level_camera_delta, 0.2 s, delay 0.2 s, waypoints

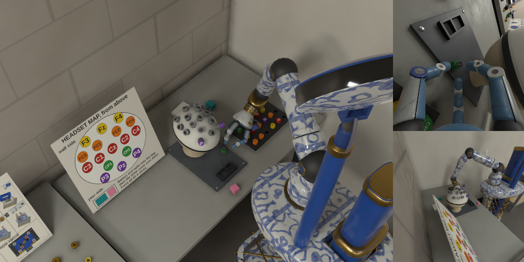R 124 1544 1144, -56 58 -59, -83 -40 39, 36, tips 0 -26 146, 22 13 146, -23 13 147. Base. Camera 2331, -1 79 61, 100 1 0

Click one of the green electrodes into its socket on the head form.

R492504492501500500499t500500500i500500500m500500500
